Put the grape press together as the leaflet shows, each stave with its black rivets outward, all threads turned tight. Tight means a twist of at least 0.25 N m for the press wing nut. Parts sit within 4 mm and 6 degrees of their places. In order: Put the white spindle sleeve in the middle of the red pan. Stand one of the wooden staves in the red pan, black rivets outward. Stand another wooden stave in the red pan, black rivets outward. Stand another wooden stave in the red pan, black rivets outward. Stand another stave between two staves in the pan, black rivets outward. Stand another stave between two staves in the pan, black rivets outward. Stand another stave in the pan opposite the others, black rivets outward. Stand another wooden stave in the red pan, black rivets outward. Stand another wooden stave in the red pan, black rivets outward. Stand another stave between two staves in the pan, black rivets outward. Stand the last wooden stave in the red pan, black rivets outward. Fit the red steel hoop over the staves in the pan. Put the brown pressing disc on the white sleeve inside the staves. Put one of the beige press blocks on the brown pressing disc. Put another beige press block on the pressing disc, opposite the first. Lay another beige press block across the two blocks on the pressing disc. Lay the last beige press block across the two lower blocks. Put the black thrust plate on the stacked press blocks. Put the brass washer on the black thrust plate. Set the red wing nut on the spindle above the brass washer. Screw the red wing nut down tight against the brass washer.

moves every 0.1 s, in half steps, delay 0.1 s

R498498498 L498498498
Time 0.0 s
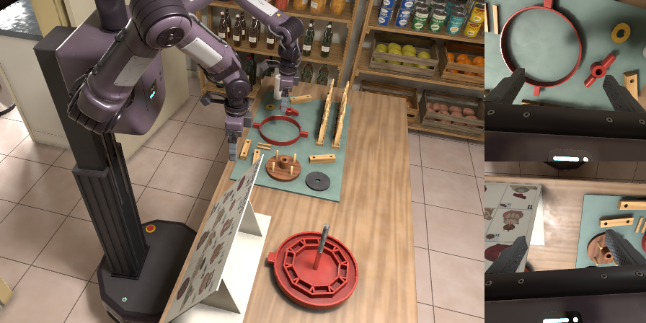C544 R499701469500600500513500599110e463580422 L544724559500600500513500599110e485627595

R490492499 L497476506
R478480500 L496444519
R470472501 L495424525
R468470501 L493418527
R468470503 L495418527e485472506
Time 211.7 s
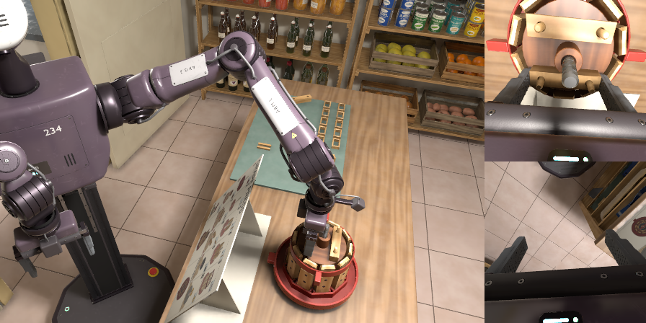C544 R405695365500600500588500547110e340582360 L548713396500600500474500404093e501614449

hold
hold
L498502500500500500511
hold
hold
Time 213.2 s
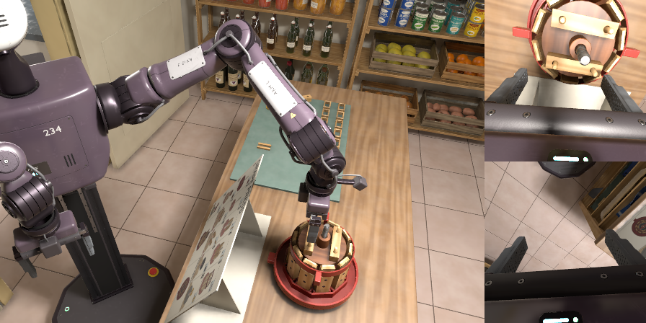C544 R405695365500600500588500547110e340582360 L548702401500600500487500401104e499610455

L498490575502464500500e492500553
L500496574502464500500e489494543
L500500572500464500500e486496542
L500504572500464500500e489504543
L502508574502464500500e488502536
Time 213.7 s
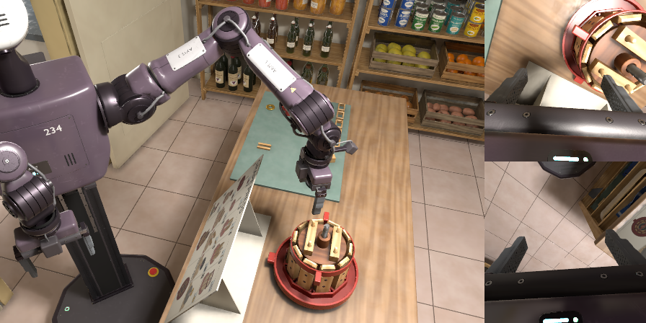C544 R405695365500600500588500547110e340582359 L548701423500600500525500403104e495611474

L506510574502464500500e487498530
L508512574500464500500e489504531
L508514572500464500500
L507518570500462500500
L509520569500462500500
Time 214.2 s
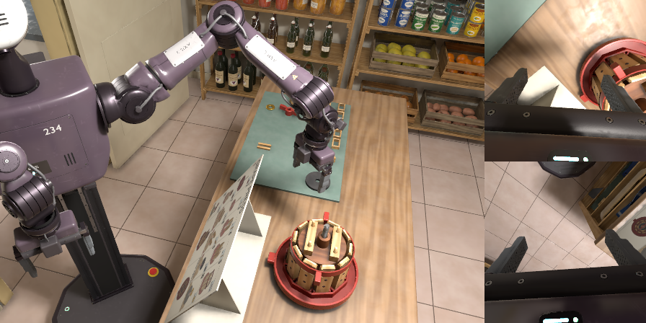C544 R405695365500600500588500547110e340582359 L551704441500600500554500416104e492612482

L511522569502464500500
L511522569502466500500
L513524567500464500500
L515526565500464498500
L517528565502464498500
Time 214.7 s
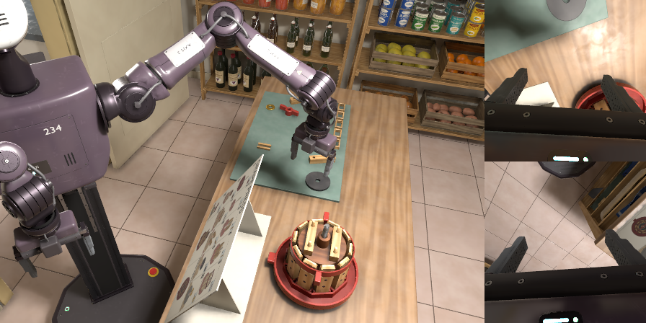C544 R405695365500600500588500547110e340582359 L555712460500600500580500440104e490615489

L517528565500464500500
L517530563500464500500
L519532560500464500500
L519534560500464500500
L523534560500464498500
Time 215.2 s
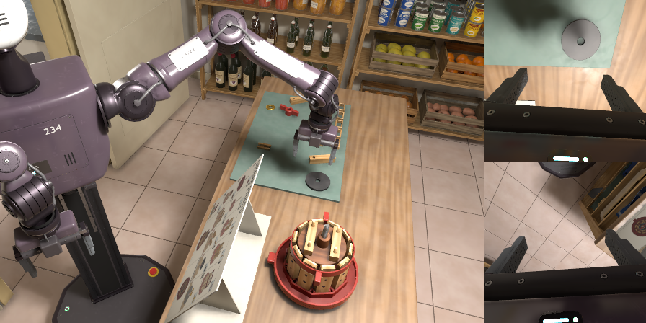C544 R405695365500600500588500547110e340582359 L561721478499600500596501472104e491621491

L522534558502464498500
L520534554502466500500
L519532546500470500500
L513522531500478498500
L503508514
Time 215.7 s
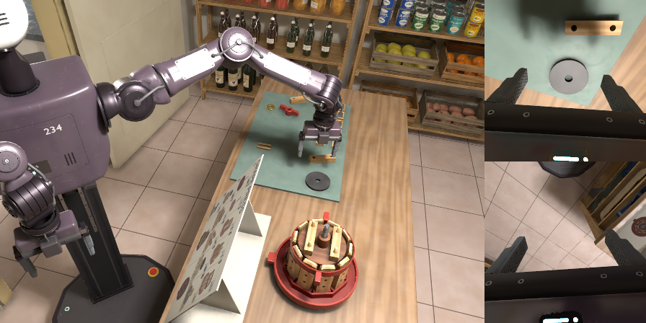C544 R406695365500600500588500547110e340582359 L567731492499600500600501503104e496631489

hold
hold
hold
hold
hold
